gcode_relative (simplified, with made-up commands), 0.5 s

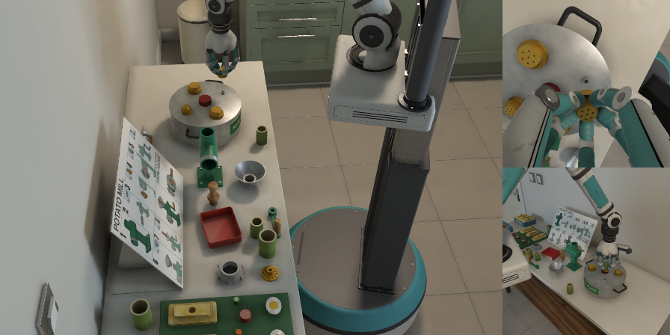R 531 -101 204, 0 0 -100, -91 41 0, 21, tips 0 -17 146, 18 -5 147, 11 17 147, -11 16 147, -18 -5 147. Base. Camera 154 1493 1380, 12 -70 -71, -98 -18 1

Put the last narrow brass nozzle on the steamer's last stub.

G91 G1 X0.3 Y1.9 Z-55.0 A0.0 B0.0 C0.0 S6.9
